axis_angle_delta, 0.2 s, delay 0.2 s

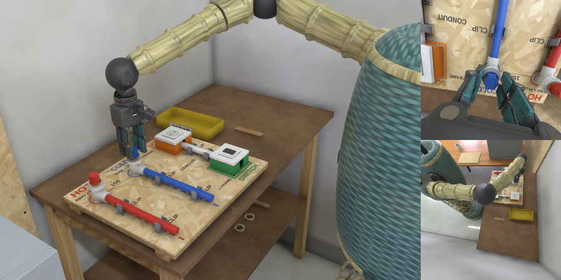R 776 79 122, 0 0 -100, 15 99 0, 37. Base. Camera 10 809 739, 48 -72 -50, -84 -54 -3

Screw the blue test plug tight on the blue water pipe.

position: 0.0 0.1 0.0; rotation: 0.01 0.00 1.00 5.7
base: 0.0 0.0 0.0
